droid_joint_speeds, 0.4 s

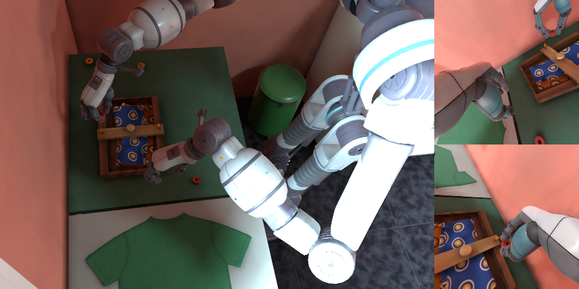R joints 49 33 -49 86 53 -57 -5, 743 -112 116, 0 0 -100, 75 66 0, 14, tips 21 38 153, 34 70 155, 9 75 154. L joints 27 38 -42 122 10 -85 56, 549 139 135, 0 0 -100, -100 -9 0, 44, tips 21 -26 153, 30 -90 155, 5 -90 155. Torso joints 561. Base. Camera 619 727 1349, -17 -48 -86, -98 16 11

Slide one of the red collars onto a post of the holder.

[0.09, -0.09, -0.08, -0.11, 0.08, 0.00, -0.12, 1.00, 0.000, 0.000, 0.000, 0.000, 0.000, 0.000, 0.000, 0.000, 0.000, 0.00, 0.00, 0.00, 0.00, 0.00, 0.00, 0.00, 0.63, 0.000, 0.000, 0.000, 0.000, 0.000, 0.000, 0.000, 0.000, 0.000, 0.000, 0.000, 0.000, 0.000]
